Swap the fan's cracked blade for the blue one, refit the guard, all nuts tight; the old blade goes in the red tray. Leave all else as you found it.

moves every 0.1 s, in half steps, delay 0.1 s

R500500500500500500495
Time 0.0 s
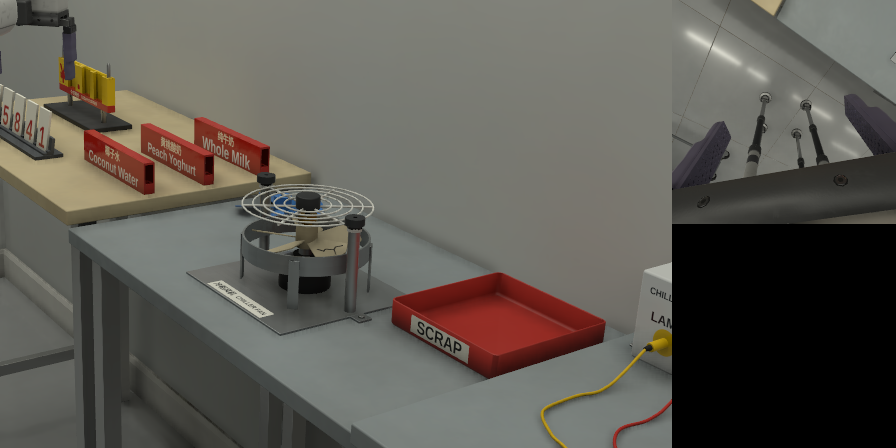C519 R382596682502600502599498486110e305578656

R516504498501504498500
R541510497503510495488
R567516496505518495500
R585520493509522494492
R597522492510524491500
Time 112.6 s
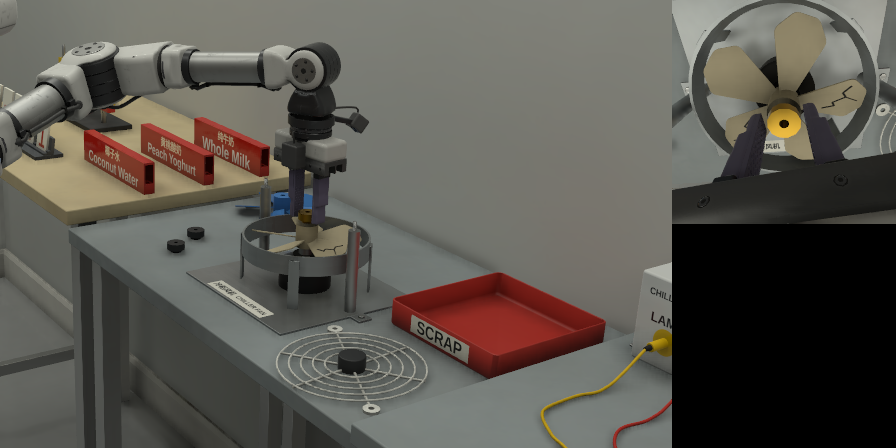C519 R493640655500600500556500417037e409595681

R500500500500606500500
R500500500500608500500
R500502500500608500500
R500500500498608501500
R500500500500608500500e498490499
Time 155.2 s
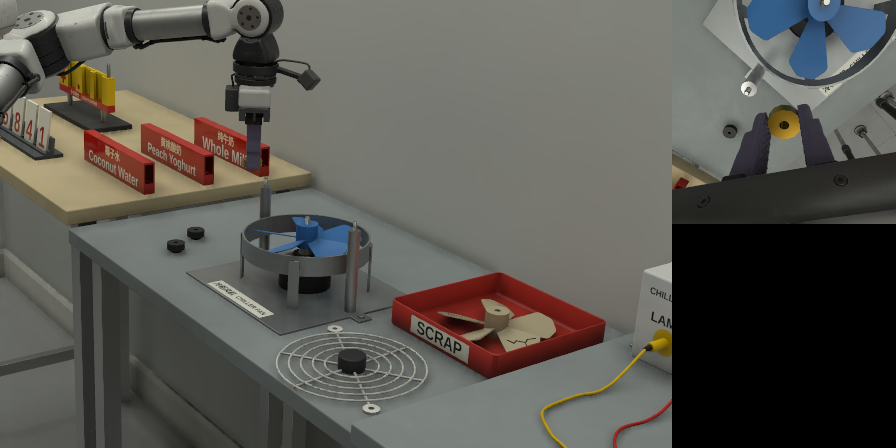C519 R475623666499600500506500400027e390583684

R585508446
R572530453501498498500
R557548464
R534554478500498500500
R514550490
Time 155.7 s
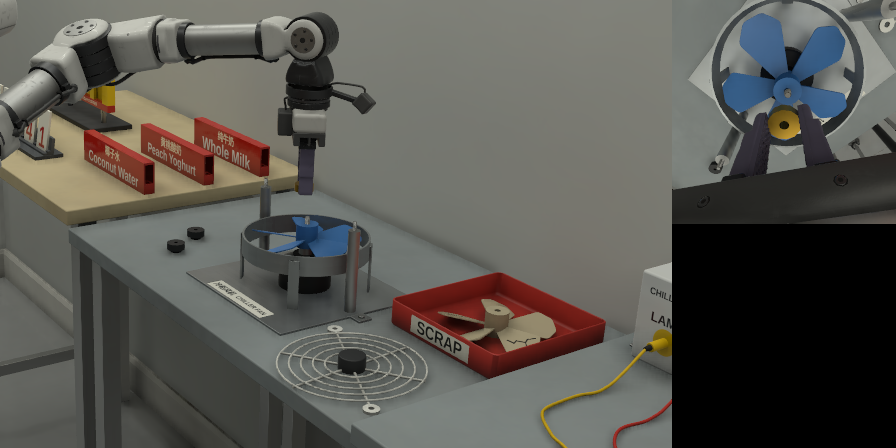C519 R493632655500600500508500400027e408586678

R501536498
R500522500
R501516502
R501514502
hold
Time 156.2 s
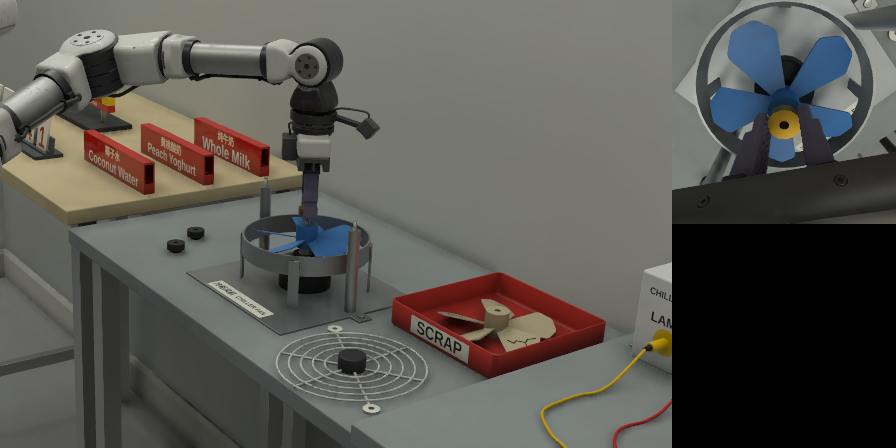C519 R493639655499600500508500400027e408589679

hold
hold
R500500500
R500502500499506498500
R500502500499542498500
R500504500500580500500
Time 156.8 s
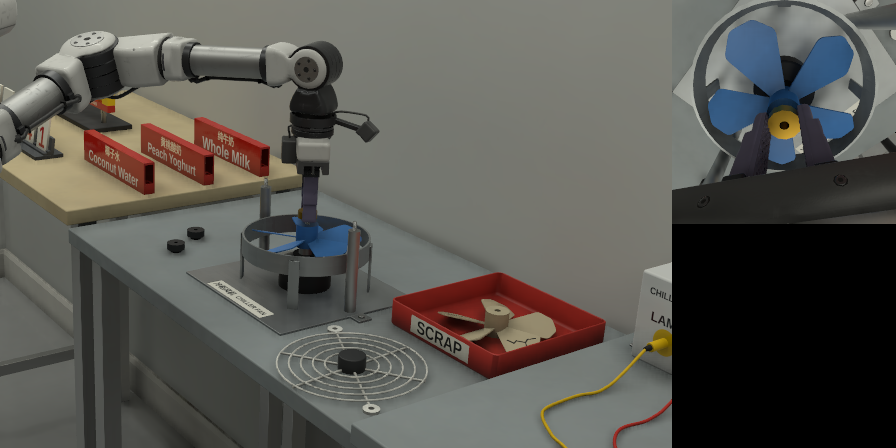C519 R493639655500600500503500400027e408590680

R500504500500598500500
R500504500500600500500
R500504500500600500500
R500504500500602500500
R500504500500602500500
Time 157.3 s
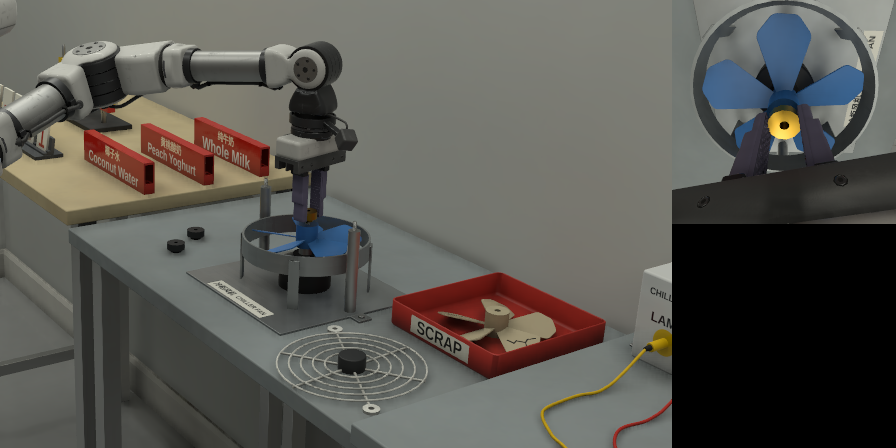C519 R493639654500600500423500436027e409595681

R498504501500602500500
R498504501500602500500
R498504501500602500500
R498504501500602500500e498496501
R498504501500600500500
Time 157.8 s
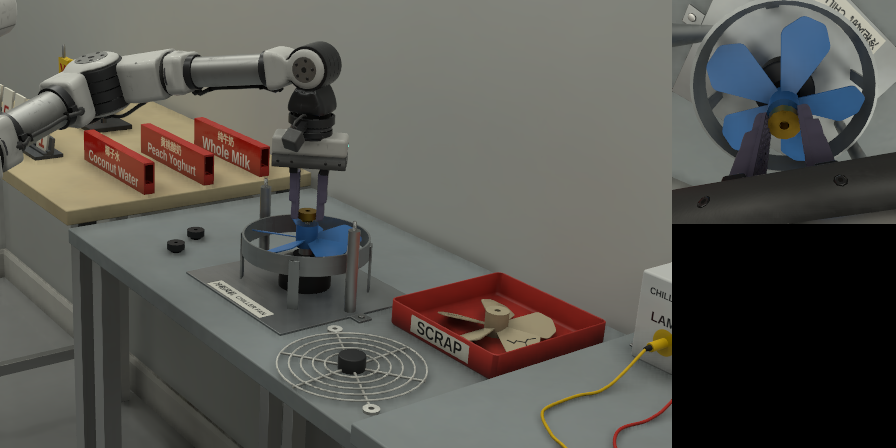C519 R493639654500600500403500526027e409597681

R498504501500600500500
R498504501500602500500
R498504501500602500500
R499504502500602500500
R499504502500602500500
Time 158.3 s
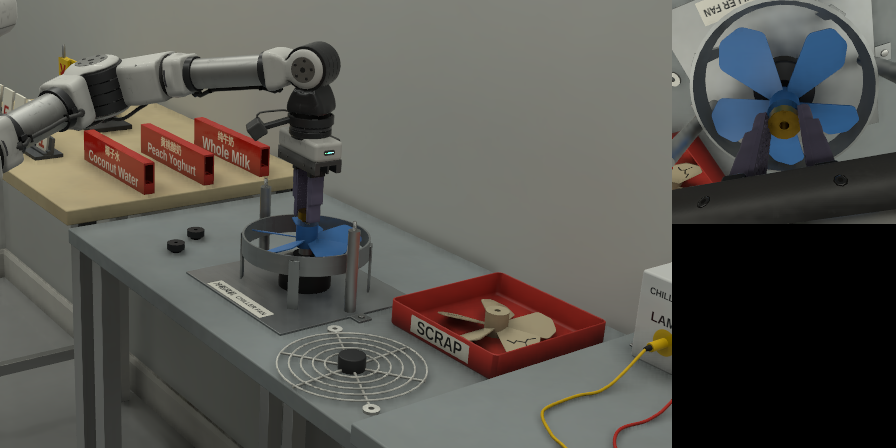C519 R493639655500600500464500593027e409600682

R501504502501594502510
R500504500501558502500
R500504500500522500500
hold
hold
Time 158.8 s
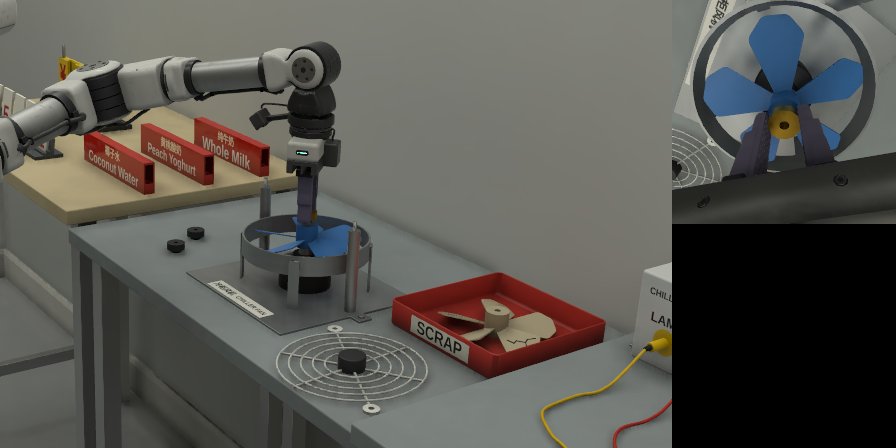C519 R493639655500600500518500598031e410601682

hold
hold
hold
R500500500500454500500
R500500500500408500500
R500500500500390500500
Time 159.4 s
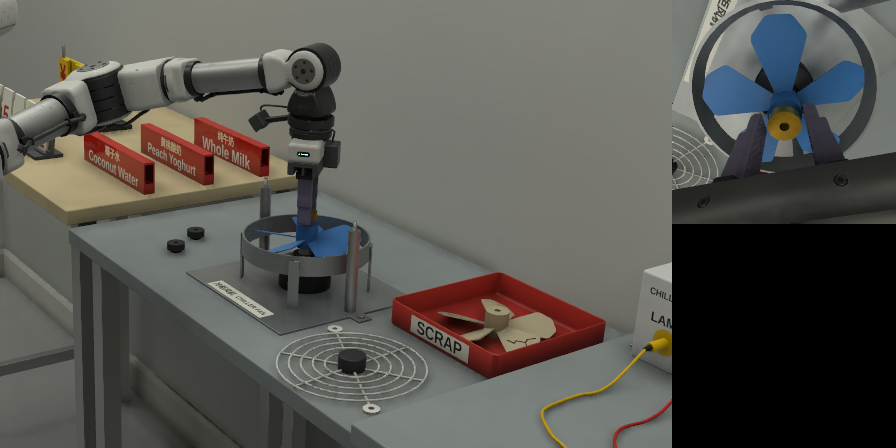C519 R493640655500600500495500600037e410600682

R500500500500390500500
R500498500500390500500
R501498502500390500500
R501500502500390500500
R500500500500390500500
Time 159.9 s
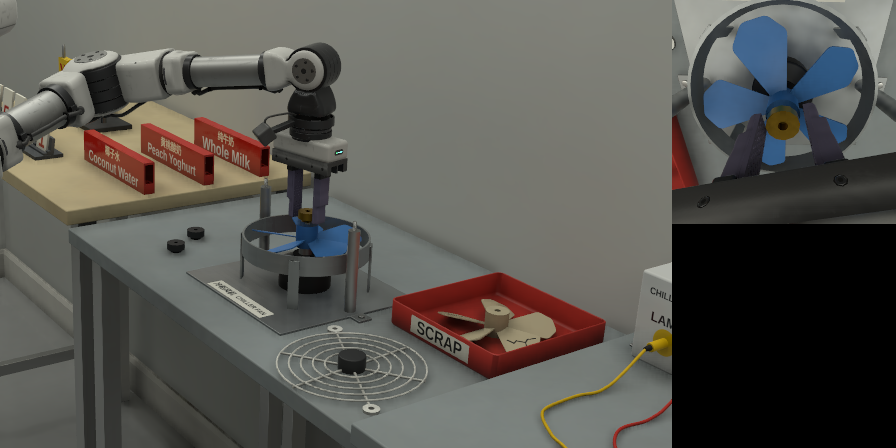C519 R493640655500600500412500547037e409596681

R500500500500390500500
R500498500500390500500
R500498500500388500500
R502500499500388500500
R502500499501390498500
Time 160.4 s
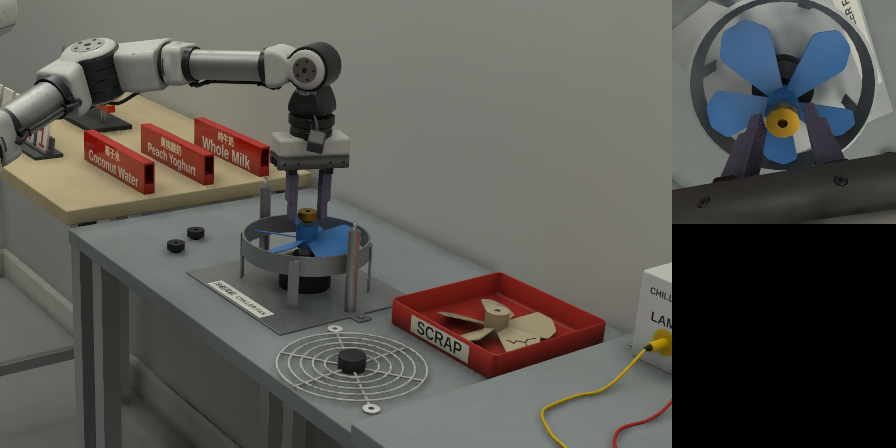C519 R493640655500600500415499447037e408591680

R500500500502390499500
R500498500500390500500
R500500500500390500500
R500500500499390498500e498492499
R500500500499390498500e499502502
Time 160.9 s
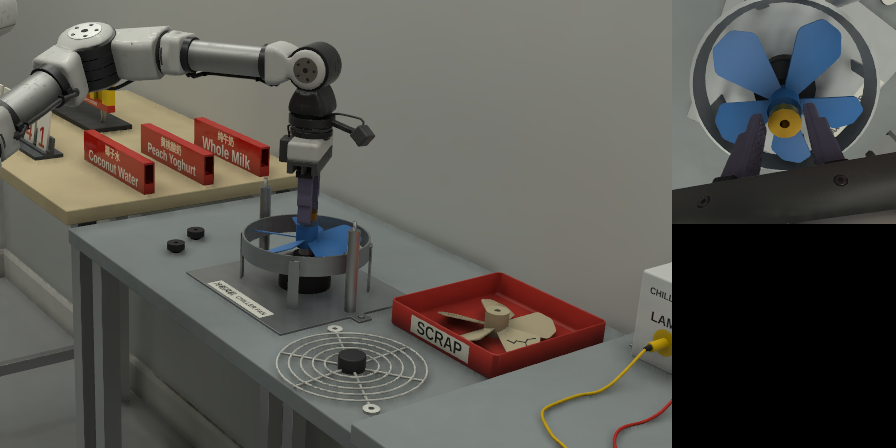C519 R493640655500600500502500400037e407586679

R500500500500390500500
R500500500500390500500e501496498
R502498499500390500500e502508501
R500500500500390500500
R500500500500390500500e501504502
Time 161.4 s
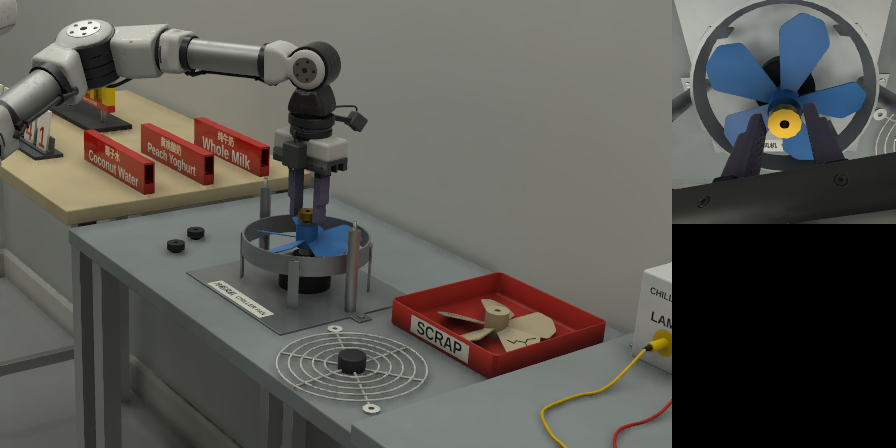C519 R493639655500600500587500450037e407585678

R500500500500390500500
R500500500500390500500e499492496
R500500500500396500500e501506502
R500498500500436500500
R500500500500478500500e503510503
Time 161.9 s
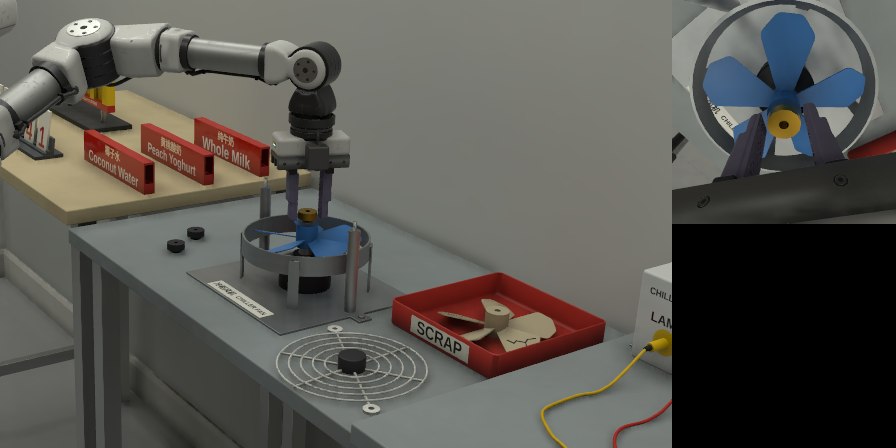C519 R493639655500600500590500544037e407586679

hold
R500502500500500500481
hold
hold
hold
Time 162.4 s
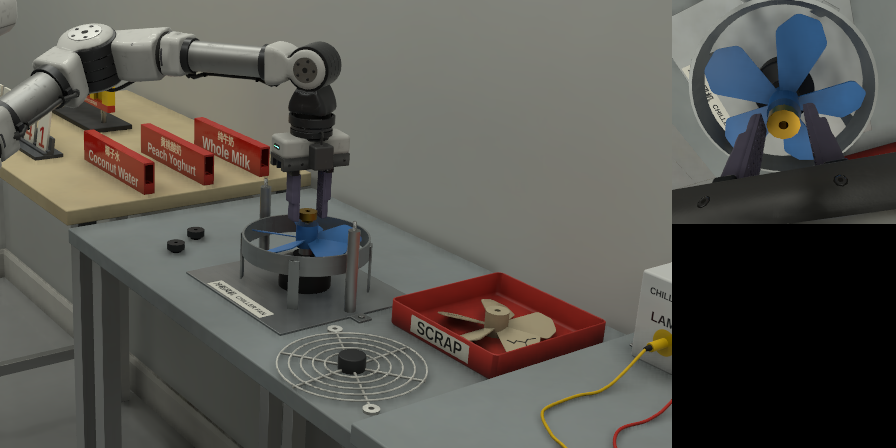C519 R493640655500600500588500547036e407587679

hold
hold
R502500499500508500500
R502500499500546500500
R502500499500588500500
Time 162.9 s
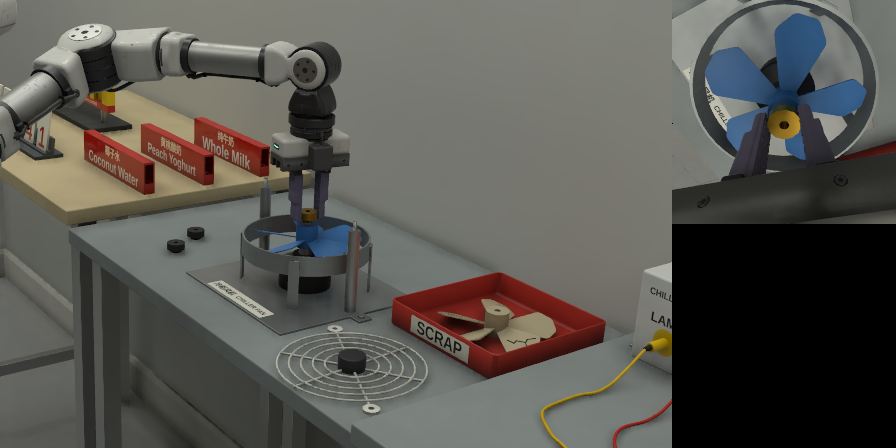C519 R493640655500600500594500534028e407588679

R502500499500606500500
R500500500500610500500
R500500500500612500500
R500500500500612500500
R500500500500610500500
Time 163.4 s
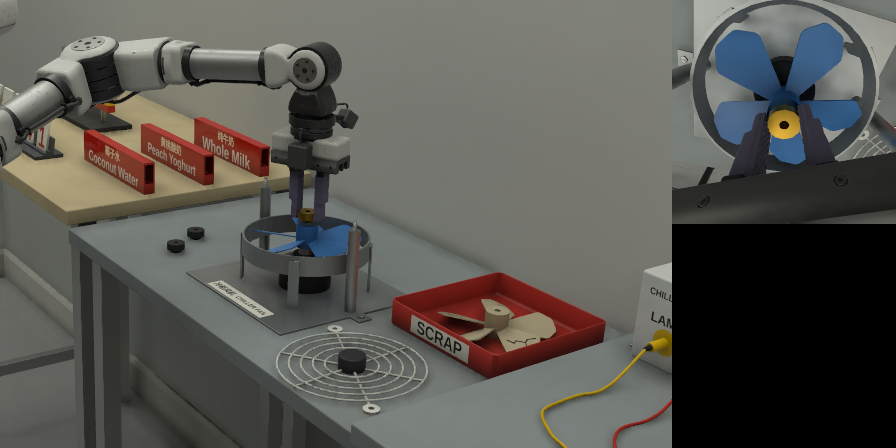C519 R493640655500600500571500430028e408593680

R500500500500610500500
R500500500500610500500e507522502
R500500500500610500500
R500500500500610500500
R498500501501610502500
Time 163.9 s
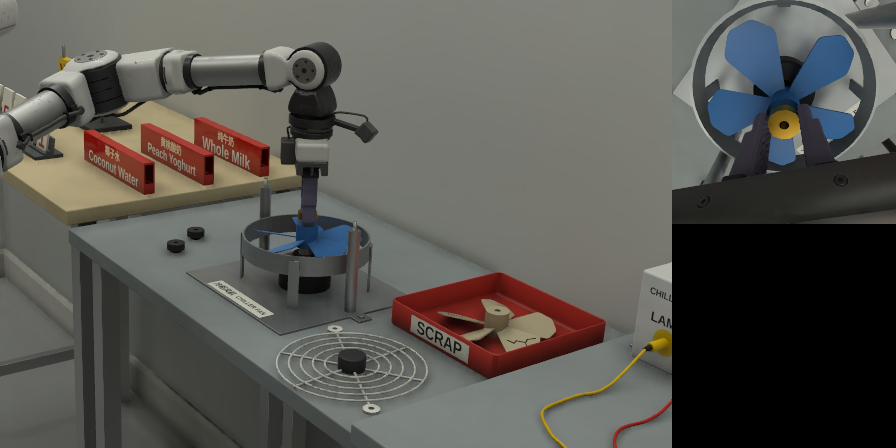C519 R493640655501600500487500401027e409598681

R498500501501610502500e498490499
R498500501500610500500
R499500502500612500500
R499500502501612502500
R501500502501610502500e499494498
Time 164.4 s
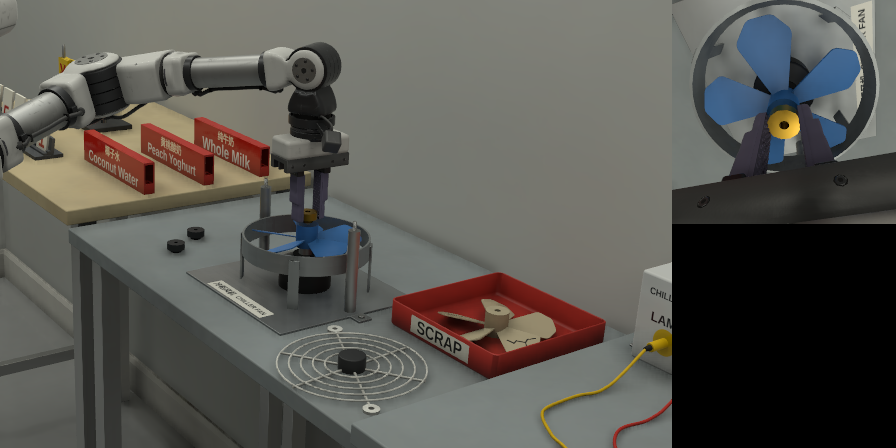C519 R493640654500600500408500461027e409599681

R501500502500610500500e498486499
R501500502500610500500
R501500502500610500500
R501500502500610500500
R501500502502610499500e499490498
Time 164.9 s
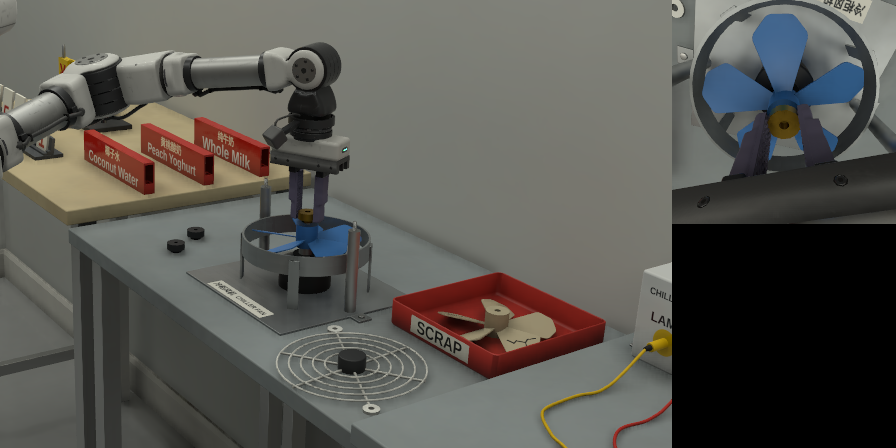C519 R493640655500600499420500559027e410599681

R501500502502610499500e497482497
R501500502500610500500
R502500501500610500500
R502500501500604500510
R502500501500564500500
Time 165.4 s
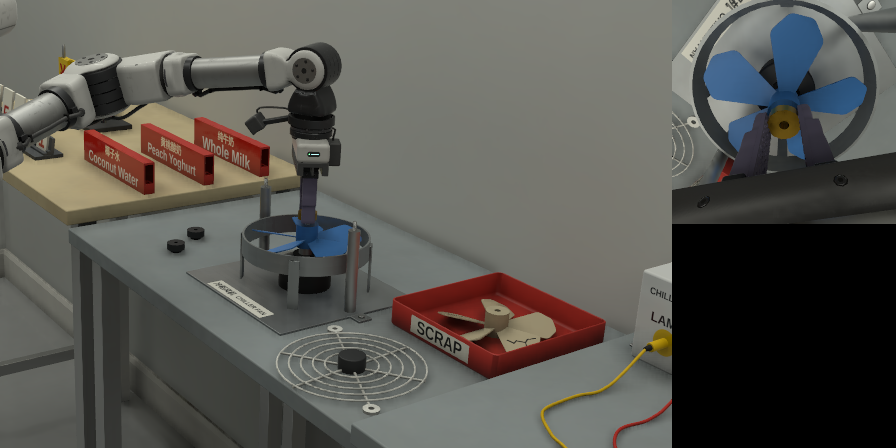C519 R493640655500600500508500600027e410599681

R502500501500522500500
R502500499500504500500
hold
hold
R500500500
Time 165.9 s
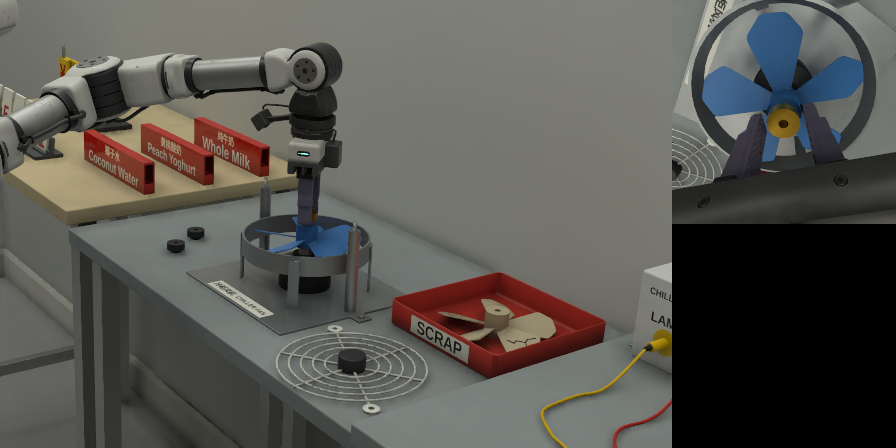C519 R493640655500600500518500598037e410599681

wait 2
R500500500500456500500
R500500500500410500500
R500500500502394499500
R500500500502394499500
R500500500500394500500
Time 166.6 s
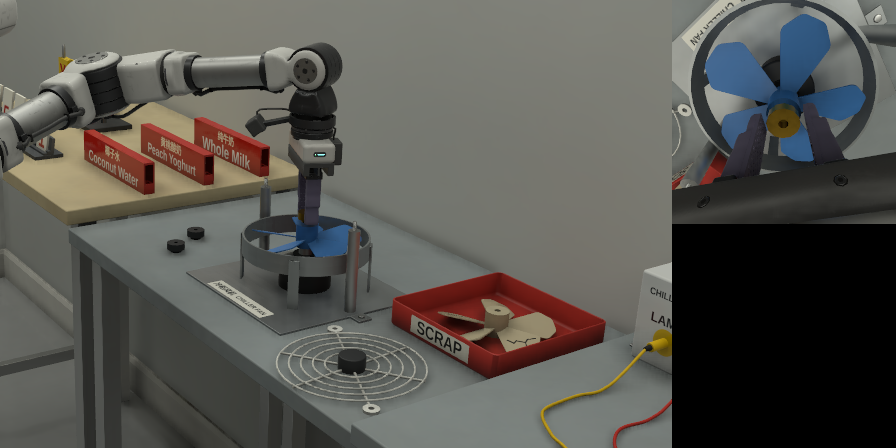C519 R493640655500600500457500590037e409596681

R498500501500392500500
R500500500499392498500
R500498500499394498500
R501500502500394500500
R501500502500392500500
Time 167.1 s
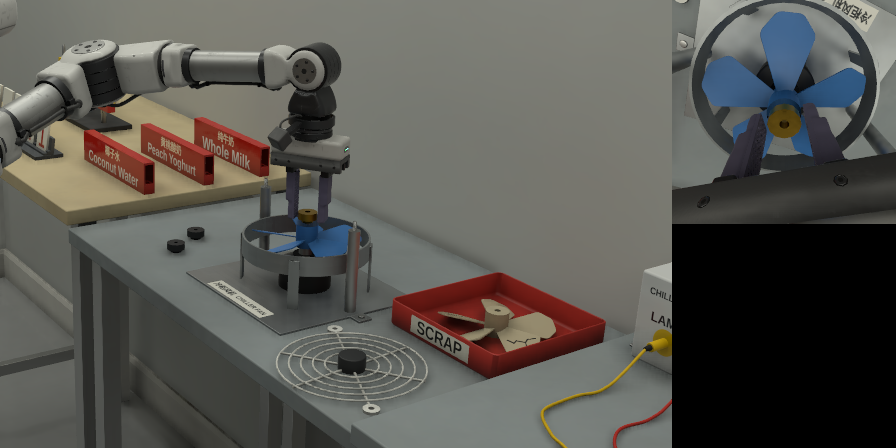C519 R493640655500600500401500513037e408592680

R500500500500392500500
R500500500500394500500
R500498500499394498500
R500500500499394498500
R500500500500394500500e499492498
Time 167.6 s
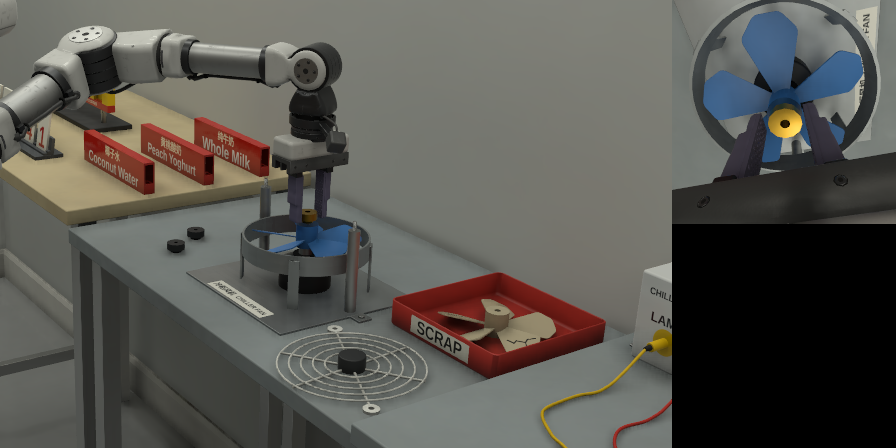C519 R493640655500600500436500423037e407586679

R500500500500394500500e502504501
R502500499500392500500
R500500500500392500500e499496498
R500500500500394500500e499504502
R500500500500394500500
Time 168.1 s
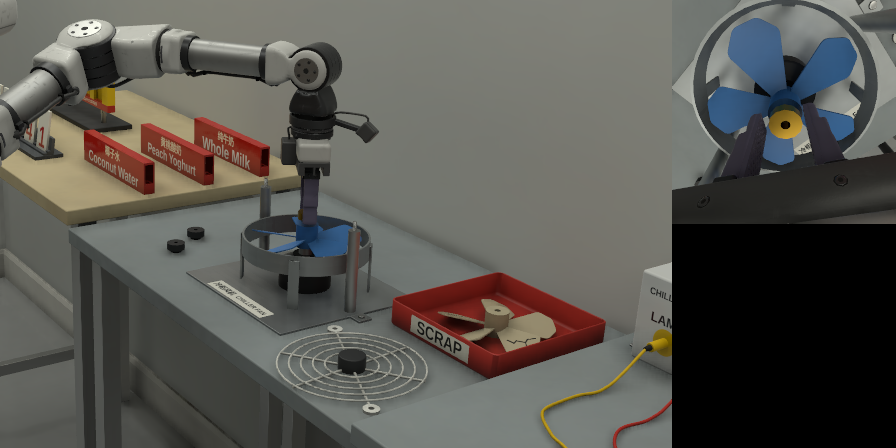C519 R493640655500600500531500405037e407586679

R500500500500394500500e498500501
R499498498500394500500e499506502
R500500500500392500500
R500500500500392500500e500500500
R500500500500394500500e501508502
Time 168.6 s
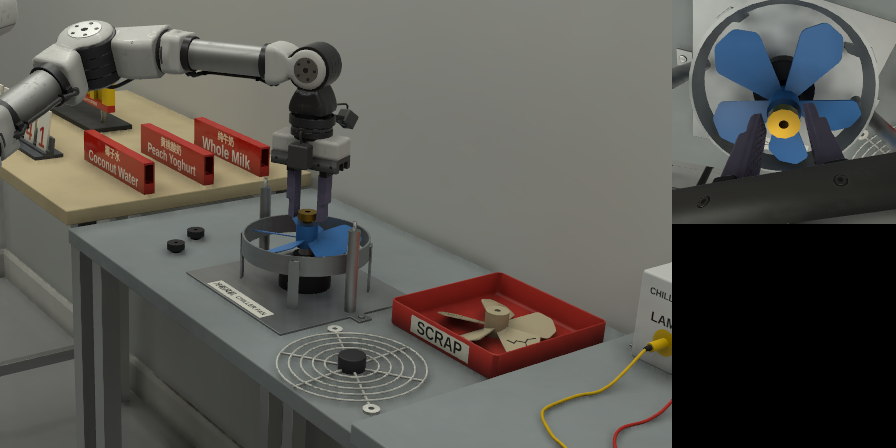C519 R493640655500600500597500475037e407585678

R500500500500394500500
R500500500500392500500
R500498500500400500500
R499500502500438500500
R500500500500478500500
